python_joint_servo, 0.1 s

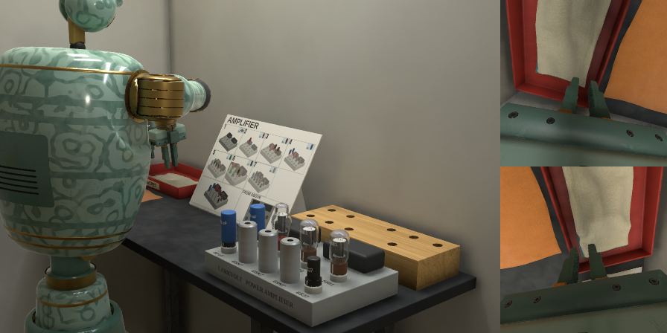R joints 92 -12 -100 45 113 -94 21, 568 66 99, 11 -4 -99, 91 -41 11, 17. L joints 98 25 -109 60 121 -79 -57, 633 202 98, 10 -6 -99, -91 40 -11, 17. Torso joints 316. Base. Camera -1260 -1156 624, 86 44 -24, 46 -89 0
right.servo_j([1.601, -0.210, -1.743, 0.789, 1.975, -1.636, 0.368])
right.gripper.move(0.017)
left.servo_j([1.703, 0.428, -1.902, 1.050, 2.118, -1.380, -0.996])
left.gripper.move(0.017)
torso.move(0.316)
base.move(0.000, 0.000, 0.000)

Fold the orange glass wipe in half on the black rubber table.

right.servo_j([1.605, -0.207, -1.745, 0.805, 1.975, -1.637, 0.381])
left.servo_j([1.707, 0.439, -1.904, 1.069, 2.113, -1.375, -0.989])
base.move(-0.027, 0.009, 0.007)
